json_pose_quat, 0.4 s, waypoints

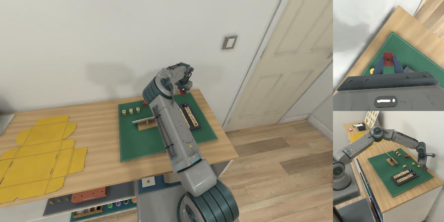R 762 -145 81, 29 -17 -94, -71 -70 -9, 26. Base. Camera 3 134 718, 67 -14 -72, -20 -98 0
{"arm": {"position": [0.762, -0.145, 0.081], "rotation": [0.020, 0.906, -0.387, 0.169], "gripper": 0.026}, "base": [0.000, 0.000, 0.000]}

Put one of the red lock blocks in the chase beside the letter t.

{"arm": {"position": [0.687, -0.097, 0.083], "rotation": [-0.024, 0.986, -0.066, 0.152], "gripper": 0.017}}
